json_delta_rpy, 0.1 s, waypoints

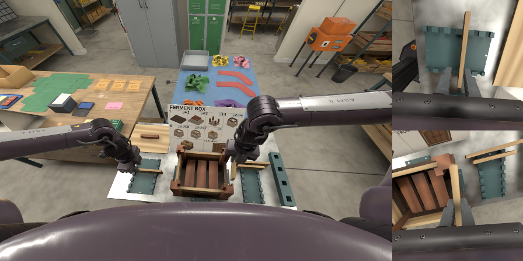R 340 -163 240, 0 0 -100, -22 -98 0, 11. L 346 286 139, -1 0 -100, 100 -7 -1, 22. Base. Head 0 55. Camera 128 1 765, 57 0 -82, 0 -100 0

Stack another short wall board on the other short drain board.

{"right": {"position": {"x": -8.0, "y": 14.5, "z": -0.3}, "rotation": {"roll": -0.1, "pitch": 0.1, "yaw": 7.5}, "grip": 0.00}, "left": {"position": {"x": 12.8, "y": 37.3, "z": -24.0}, "rotation": {"roll": -0.4, "pitch": -0.2, "yaw": -0.3}}, "base": {"forward": -0.1, "left": -0.5, "turn_left": 0.0}, "head": {"pan": 1.0, "tilt": 0.0}}
